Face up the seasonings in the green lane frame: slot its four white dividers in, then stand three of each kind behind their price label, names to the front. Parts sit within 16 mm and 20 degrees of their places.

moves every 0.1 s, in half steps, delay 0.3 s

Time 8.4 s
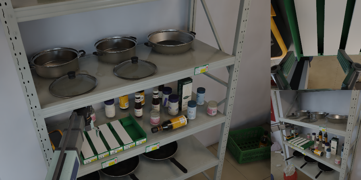C530 R423741529500600500590500543096e422688504

hold
R507502493502500501500
R517506480505502503500
R538508460511504505500
R555510440516504508500
R571508422521506508500
R580502411524506511500
R582494410525508509500
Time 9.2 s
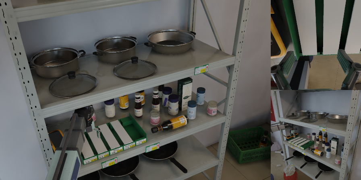C530 R426742526498600503591500542096e427689497

R579486413525508509500
R569482425519506507500
R554484442516504505500
R536490462509502504500
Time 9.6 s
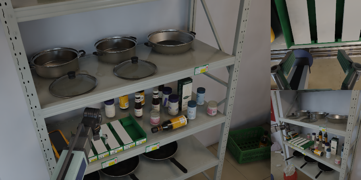C530 R438742513493599515592500539096e438690478

R520494480506502502500
hold
hold
hold
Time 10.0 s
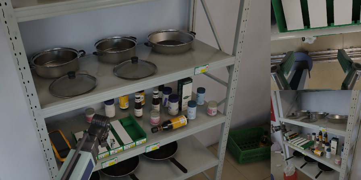C530 R447740504490597524593500537096e445690467

hold
B500499500
B500495500
B500490500
B500484500
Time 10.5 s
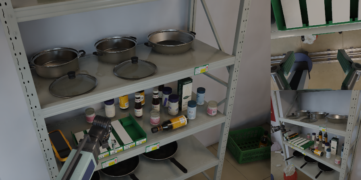C530 R447740503491597524593500536096e445690466

B500479500
B500474500
B500469501
B500464501
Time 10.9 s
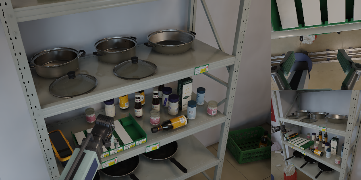C530 R452740506491597524593500536096e450690469

B500459500
B500454500
B500450500
B500446501
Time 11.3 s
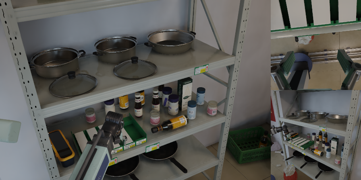C530 R465740512491597524593500537096e463690475

B500443501
B500439501
B500436500
B500433500
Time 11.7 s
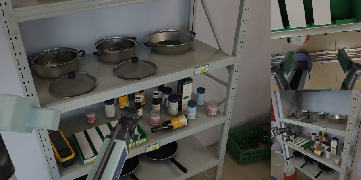C530 R487740523491597524593500537096e482690484

B499430501
B499427501
B500425501
B500424501
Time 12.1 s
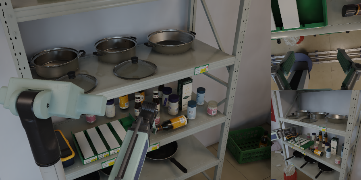C530 R512740535491597524593500537096e507690496

B499423501
B499421501
B500420501
B500420501
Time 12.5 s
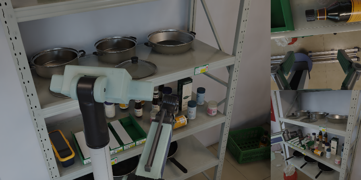C530 R540740548490597524593500537096e535690509

B499421500
B499422500
B499422501
B499423501
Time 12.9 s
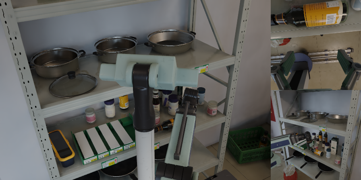C530 R566740561490597524593500537096e564690523

B499424501
B500426501
B500429501
B499431500
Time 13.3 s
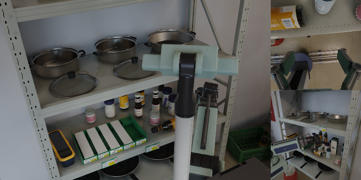C530 R594740574490597524593500537096e593690537

B498434500
B499437501
B500441501
B500444501
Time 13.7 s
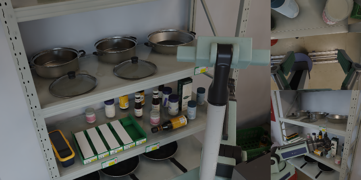C530 R623740588490597524593500538096e618690549

B499448500
B499452500
R498500499 B499457500
B499462501
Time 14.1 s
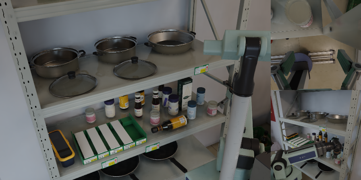C530 R641740597490597524593500538096e639690559

B500467501
B500471500
B499476500
B499481500
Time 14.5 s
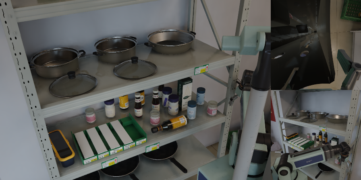C530 R656740604490597524593500538096e654690566

B500487500
B500492500
hold
hold
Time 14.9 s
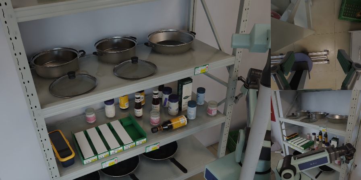C530 R663740607490597524593500538096e661690570

hold
hold
hold
R493478493
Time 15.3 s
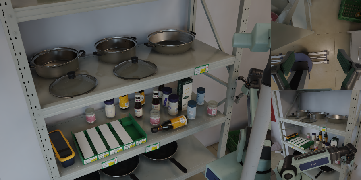C530 R663740607490597524593500538096e662690570

R485452483
R474416474
R463390469502498501500
R456372469503496502500
R449362472508496503500
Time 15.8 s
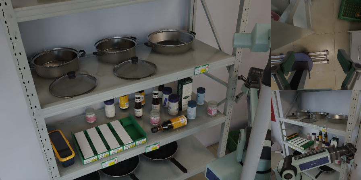C530 R662736606490597524593500538096e660685568

R443356478509496504500
R437356483513496506500
R428362482512496508500
R416370479512496508500
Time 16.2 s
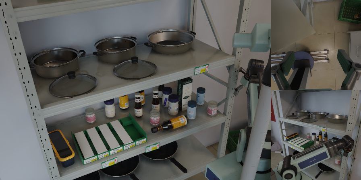C530 R656717601489596526592499539096e655670564

R400384471510496506500
R386398463510496506500
R374416455
R367430448507498504500
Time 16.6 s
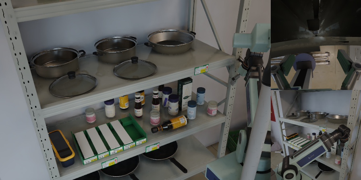C530 R643694598486593533591499541096e647655559

R363446443
R360456441
R357466437502498504500
R356472436
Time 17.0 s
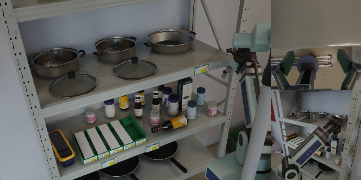C530 R626683592484592536591499542096e633646551

R355480433
R355486433
R356494432
R354500431
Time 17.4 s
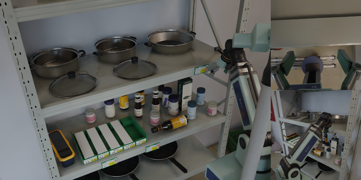C530 R605678583483591537591499542096e616643543

R354508431
R354514431
R357522430
R357526430497498501500
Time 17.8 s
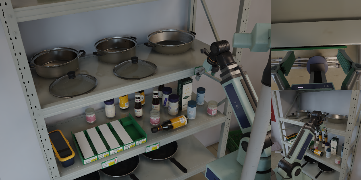C530 R584677573483591537591499542096e599642535

R360534429
R360540429
R362550430496498500500
R364558430
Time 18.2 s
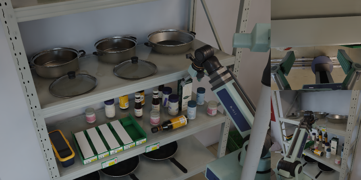C530 R562679562483591537591499542096e582645527

R369566433494500498500
R374576434
R380586435494500498500
R385594438494498498500
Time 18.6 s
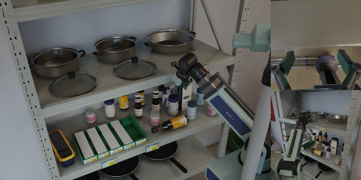C530 R542687552484592536590499543096e566650520

R390604442491498499500
R395610445489500498500
R398614449489500498500
R395616452491500496500
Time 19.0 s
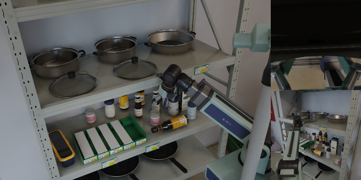C530 R522701541486593533590499543096e550660514

R393612455492500497500
R390610460494500498500
R386602467494498498500
R387594473
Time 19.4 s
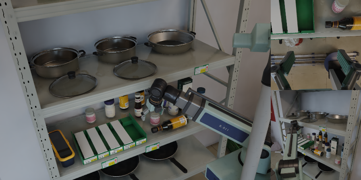C530 R508716535487595529591499542096e536673511

R400578479496500500500
R420560484
R449536491497500501500
hold
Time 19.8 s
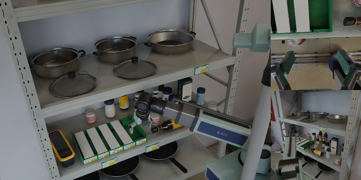C530 R489733530489596526590499543096e520684509

R489508498
hold
hold
hold
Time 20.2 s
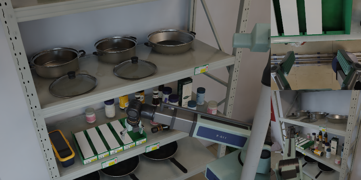C530 R483738529489596525590500543096e513687508

R499502513497500508496
R497504527495500516488
R494510546490500527500
R493512559487502535481
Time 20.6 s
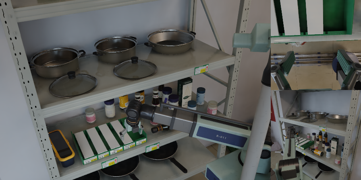C530 R483738529487596524590501543096e514687509

R493514567484502540500
R494514569483502541493
R492514571485502542500
R492514571484502544493
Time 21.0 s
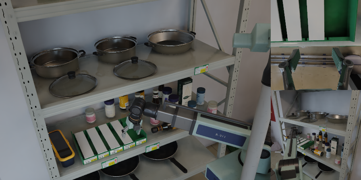C530 R482740538471594518589520541074e520690517

R492512571484502544500
R494512572484502544493
R494512572484502544500
R493512574484502544493
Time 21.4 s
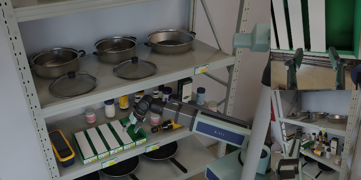C530 R480742548451586510582543538059e530695530

R493512574484502544500
R493514574485502542493
R489522569485502542500
R484530561487502539500
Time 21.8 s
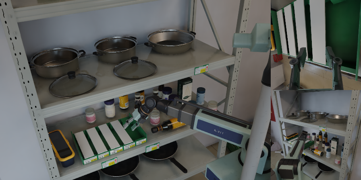C530 R479744559432574503570563533044e538702542

R480542542489502528500
R479546522
R484536506
hold
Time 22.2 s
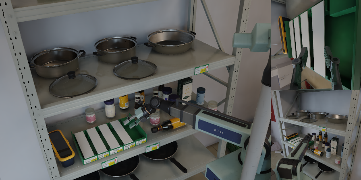C530 R477748567420561499558577528040e542712552

hold
hold
hold
hold
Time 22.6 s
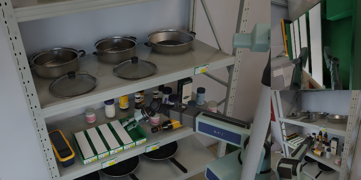C530 R475752568419558499556579526040e541717553

R489510495
R479518489
R468528484
R464528482
R465514485
R469498485
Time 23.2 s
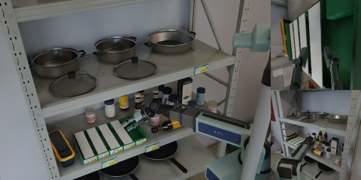C530 R474754567419558499556579526040e539719552

R476482489
R482472491
R489476495
hold
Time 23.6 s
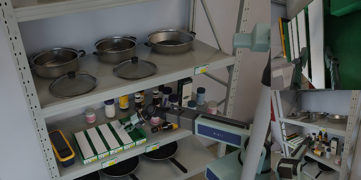C530 R468755564419558499556579526040e534720550

R497494498502500501500
R498498499502500501460
hold
hold
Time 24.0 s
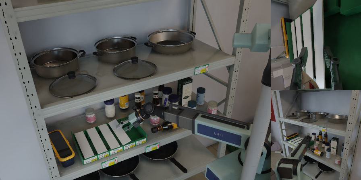C530 R467752564419558499556579526040e533718550

hold
hold
hold
hold
